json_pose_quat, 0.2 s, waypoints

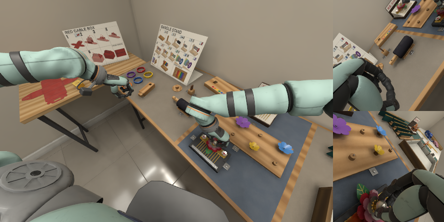R 395 -81 859, 0 0 -100, -22 -97 0, 12, tips 13 26 105, 20 50 106, 5 51 107. L 421 317 992, 0 0 -100, -76 65 0, 0, tips 15 -33 90, 17 -42 91, 6 -37 57. Base. Camera 162 29 1315, 57 24 -79, 32 -94 -6
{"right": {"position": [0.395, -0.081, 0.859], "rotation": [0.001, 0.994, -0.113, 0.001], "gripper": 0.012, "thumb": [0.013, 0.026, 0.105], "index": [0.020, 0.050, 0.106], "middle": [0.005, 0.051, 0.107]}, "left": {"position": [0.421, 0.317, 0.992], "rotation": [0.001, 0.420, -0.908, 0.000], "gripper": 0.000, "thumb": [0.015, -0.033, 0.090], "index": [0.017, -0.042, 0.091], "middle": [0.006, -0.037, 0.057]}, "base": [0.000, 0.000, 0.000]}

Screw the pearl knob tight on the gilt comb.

{"right": {"position": [0.395, -0.080, 0.858], "rotation": [0.002, 0.984, -0.178, 0.000], "gripper": 0.000, "thumb": [0.014, 0.040, 0.101], "index": [0.019, 0.045, 0.104], "middle": [0.005, 0.044, 0.103]}, "left": {"thumb": [0.015, -0.035, 0.090], "index": [0.017, -0.040, 0.090]}}
